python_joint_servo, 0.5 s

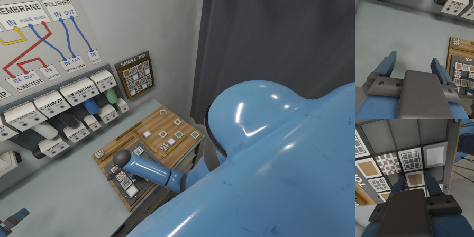R joints -26 3 108 0 -110 116, 408 -58 55, 0 0 -100, -100 1 0, 56. L joints 22 8 137 14 -109 -13, 491 330 269, 60 0 -80, 0 -100 0, 94. Torso joints 740. Base. Camera 82 -56 820, 43 -46 -77, -73 -68 0
right.servo_j([-0.448, 0.045, 1.880, 0.000, -1.925, 2.026])
right.gripper.move(0.056)
left.servo_j([0.392, 0.135, 2.390, 0.247, -1.906, -0.231])
left.gripper.move(0.094)
torso.move(0.740)
base.move(0.000, 0.000, 0.000)

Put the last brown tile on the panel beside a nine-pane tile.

right.servo_j([-0.314, 0.069, 1.897, 0.002, -1.964, 1.777])
left.servo_j([0.391, 0.135, 2.390, 0.246, -1.906, -0.231])
base.move(0.000, 0.000, 0.001)
